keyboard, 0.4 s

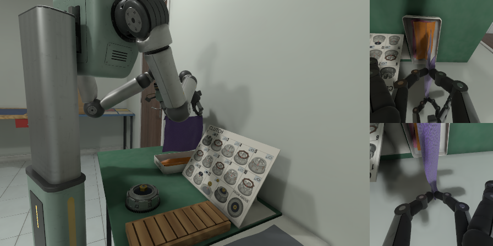R 100 160 1116, 42 90 12, -43 8 90, 0, tips 0 -5 142, 23 102 129, 0 13 146, -23 102 129. L -85 160 1033, 29 94 19, -44 -5 90, 0, tips 0 4 142, 23 -102 129, 0 -13 146, -23 -102 130. Base. Camera 458, 1 19 98, 100 -7 0

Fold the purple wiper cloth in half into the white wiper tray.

-
